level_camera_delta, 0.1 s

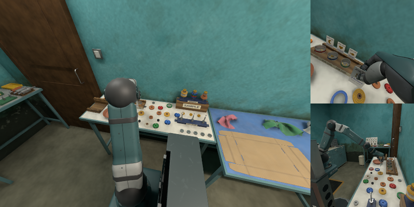R -177 564 713, -27 95 16, 24 -9 97, 0, tips 15 41 124, 20 53 125, 4 53 125. Base. Head -79 39. Camera 1497, 0 63 77, 100 0 0

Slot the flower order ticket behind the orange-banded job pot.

R509500548500501498500t501508497i500495498m500497499 E500500
